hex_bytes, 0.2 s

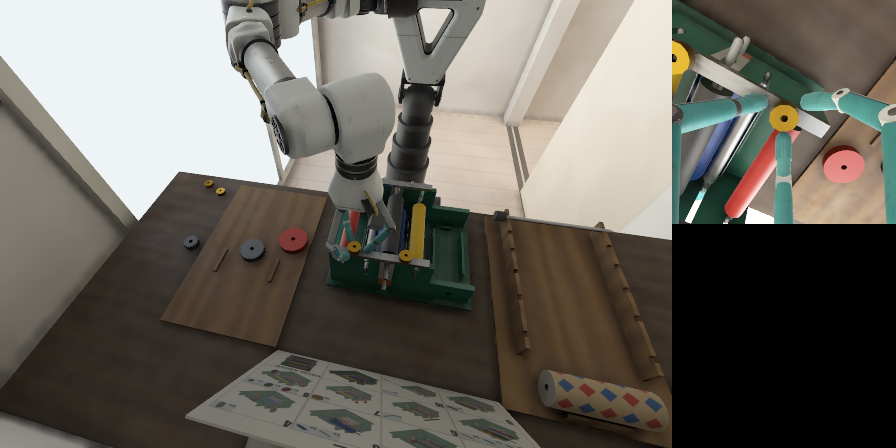R 18 495 344, 0 100 0, -98 0 21, 34, tips 0 -24 200, 20 12 199, -21 11 199. Base. Camera 644, -3 77 63, 100 4 0

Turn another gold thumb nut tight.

7F97FC8047F77FD288CE6800800800800800800800800800800800800
